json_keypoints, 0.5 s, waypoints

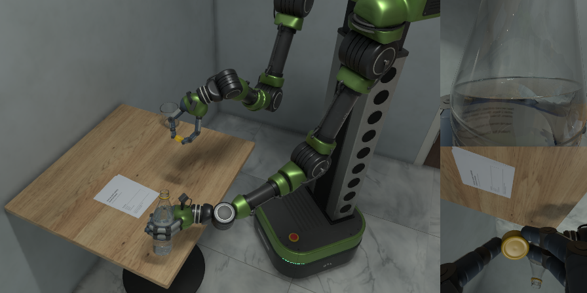R 620 73 250, 58 29 -76, -76 54 -37, 20, tips 0 -20 144, 12 16 145, -12 19 146. L 787 324 154, 92 31 25, 35 -93 -11, 0, tips 0 0 140, 12 -2 133, -12 -2 132. Camera 764 980 1031, -22 -71 -67, -95 32 -3
{"right": {"points": [550.0, 38.6, 341.4, 634.7, 62.6, 257.4, 604.4, 84.0, 242.5], "thumb": [0.0, -19.5, 144.4], "index": [11.5, 16.5, 145.3], "middle": [-11.5, 18.8, 145.7]}, "left": {"points": [677.1, 287.1, 123.4, 790.5, 315.2, 152.4, 783.6, 333.8, 154.7], "thumb": [0.0, 0.2, 139.8], "index": [11.5, -1.6, 133.1], "middle": [-11.5, -1.5, 132.4]}}

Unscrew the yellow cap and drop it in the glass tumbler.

{"right": {"points": [524.4, -74.9, 314.0, 612.7, -63.5, 232.7, 600.5, -42.5, 226.2], "thumb": [0.0, 10.0, 130.4], "index": [11.5, -5.5, 135.8], "middle": [-11.5, -7.7, 133.7]}, "left": {"points": [719.3, 270.8, 143.4, 835.4, 301.4, 152.5, 828.7, 320.2, 153.2], "thumb": [0.0, -22.9, 125.7], "index": [11.5, 14.0, 123.3], "middle": [-11.5, 15.6, 119.8]}}
